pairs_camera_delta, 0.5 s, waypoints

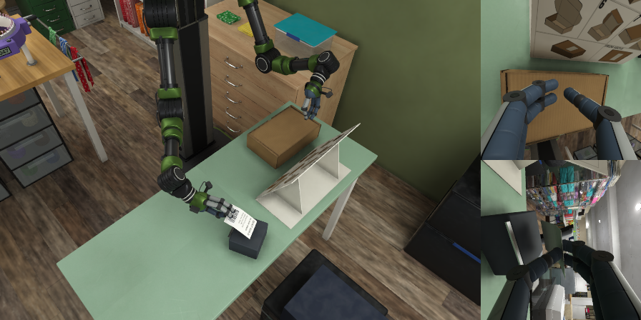R -38 188 1216, 92 36 -14, 12 -61 -79, 0, tips 0 -6 144, 12 6 146, -12 6 146. L 294 -191 1503, -11 89 44, -69 25 -68, 8, tips 0 13 145, 12 -12 147, -12 -12 147. Base. Camera 1204, 2 -64 -77

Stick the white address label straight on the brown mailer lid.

R: position x=-19 y=-46 z=+0 rotation rx=+0.1 ry=+2.2 rz=+2.7 thumb thumb_x=+0 thumb_y=+15 thumb_z=-8 index index_x=+0 index_y=-14 index_z=-7 middle middle_x=+0 middle_y=-15 middle_z=-7 | L: position x=-4 y=+3 z=-1 rotation rx=+4.9 ry=+1.1 rz=-0.8 grip=+6 thumb thumb_x=+0 thumb_y=+4 thumb_z=+0 index index_x=+0 index_y=-4 index_z=-1 middle middle_x=+0 middle_y=-3 middle_z=-1 | base forward=+0 left=+0 turn_left=+0.0
